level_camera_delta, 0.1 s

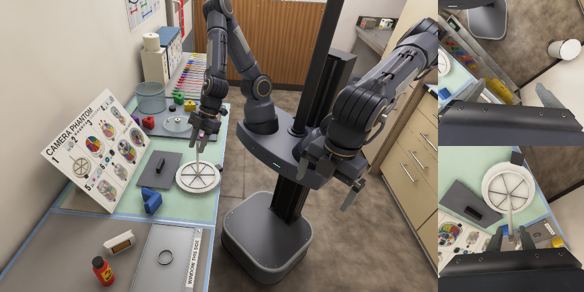R -60 589 709, -29 89 -36, 77 -1 -64, 36. L 262 451 398, 0 100 0, 64 0 -77, 110. Base. Camera 758, 2 63 77, 100 -4 0

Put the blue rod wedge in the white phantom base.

R501469506500509494503 L500500500500500500500 B500500500
